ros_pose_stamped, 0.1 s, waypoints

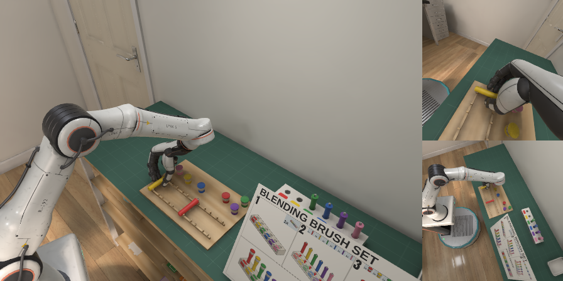R 518 243 40, -30 -8 -95, -26 96 0, 26, tips 21 43 176, 33 90 178, 9 91 178, -14 58 94, -30 55 84. Camera 307 -573 856, 37 69 -62, 86 -50 -4
pose: {position: {x: 0.5182, y: 0.2434, z: 0.0403}, orientation: {x: 0.132, y: -0.979, z: 0.019, w: 0.156}}
gripper: {position: 0.0257}
thumb: {thumb_x: 0.0215, thumb_y: 0.0435, thumb_z: 0.1764}
index: {index_x: 0.0333, index_y: 0.0904, index_z: 0.1780}
middle: {middle_x: 0.0085, middle_y: 0.0906, middle_z: 0.1777}
ring: {ring_x: -0.0142, ring_y: 0.0575, ring_z: 0.0935}
little: {little_x: -0.0303, little_y: 0.0552, little_z: 0.0845}

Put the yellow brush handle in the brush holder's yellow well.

pose: {position: {x: 0.5180, y: 0.2439, z: 0.0376}, orientation: {x: 0.132, y: -0.979, z: 0.019, w: 0.155}}
gripper: {position: 0.0259}
thumb: {thumb_x: 0.0209, thumb_y: 0.0429, thumb_z: 0.1768}
index: {index_x: 0.0333, index_y: 0.0901, index_z: 0.1780}
middle: {middle_x: 0.0085, middle_y: 0.0910, middle_z: 0.1776}
ring: {ring_x: -0.0142, ring_y: 0.0575, ring_z: 0.0927}
little: {little_x: -0.0292, little_y: 0.0552, little_z: 0.0847}
